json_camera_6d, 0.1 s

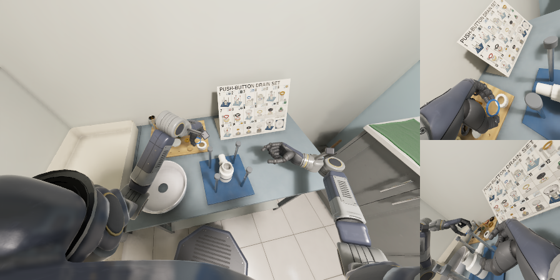R 247 65 603, -97 25 -2, -21 -77 61, 28, tips 15 17 124, 15 76 125, 7 44 74, -10 40 66, -22 39 59. L -62 -1 655, 0 61 79, -38 73 -56, 34, tips 15 -21 125, 24 -70 126, 7 -70 126, -10 -41 60, -21 -40 54. Base. Head 13 52. Camera 664, 0 -62 -79
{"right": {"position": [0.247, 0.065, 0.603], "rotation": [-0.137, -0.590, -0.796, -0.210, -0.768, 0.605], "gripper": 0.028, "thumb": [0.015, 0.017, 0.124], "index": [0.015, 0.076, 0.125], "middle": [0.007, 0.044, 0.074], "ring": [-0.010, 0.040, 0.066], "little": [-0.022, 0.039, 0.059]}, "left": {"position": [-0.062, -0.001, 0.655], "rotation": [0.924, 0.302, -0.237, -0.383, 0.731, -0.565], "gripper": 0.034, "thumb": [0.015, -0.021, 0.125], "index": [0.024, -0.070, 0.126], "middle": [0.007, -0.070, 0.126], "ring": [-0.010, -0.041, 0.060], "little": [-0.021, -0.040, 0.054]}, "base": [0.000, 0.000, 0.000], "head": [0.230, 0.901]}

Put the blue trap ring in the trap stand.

{"right": {"position": [0.247, 0.065, 0.603], "rotation": [-0.138, -0.590, -0.795, -0.210, -0.768, 0.606], "gripper": 0.027, "thumb": [0.015, 0.017, 0.125], "index": [0.015, 0.076, 0.125], "middle": [0.007, 0.044, 0.074], "ring": [-0.010, 0.040, 0.066], "little": [-0.022, 0.039, 0.059]}, "left": {"position": [-0.031, -0.005, 0.605], "rotation": [0.902, 0.337, -0.269, -0.431, 0.709, -0.559], "gripper": 0.019, "thumb": [0.016, -0.028, 0.124], "index": [0.024, -0.067, 0.125], "middle": [0.007, -0.067, 0.125], "ring": [-0.010, -0.041, 0.060], "little": [-0.021, -0.040, 0.054]}, "base": [0.000, 0.000, 0.000], "head": [0.230, 0.901]}
